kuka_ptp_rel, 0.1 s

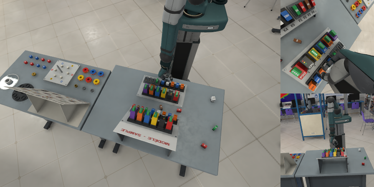R joints 25 52 126 8 78, 364 -101 131, 5 63 -78, -24 -75 -62, 2, tips 16 34 122, 17 58 123, 6 44 72. Torso joints 858. Base. Camera 1026 -186 1044, -51 -10 -86, -11 99 -5

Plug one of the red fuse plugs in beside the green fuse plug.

PTP_REL {A1 -2.08, A2 -0.11, A3 0.22, A4 -3.38, A5 -6.22}
GRIP(13.7)
